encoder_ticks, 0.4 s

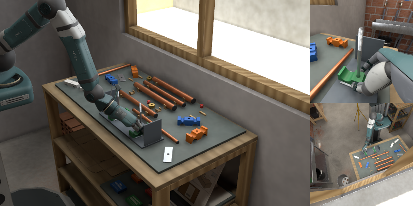R joints 50 43 121 -34 51, 447 -413 44, 59 2 -81, 2 -100 0, 13, tips 15 27 124, 15 67 125, 7 45 63. Torso joints 611. Base. Camera -236 -1500 853, 50 72 -47, 82 -57 -1
2622,2542,3424,1659,2626,13,15,27,124,15,67,125,7,45,63,611,0,0,2048

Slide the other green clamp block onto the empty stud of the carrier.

2621,2550,3422,1654,2627,0,16,32,123,15,62,124,7,44,63,611,0,0,2048
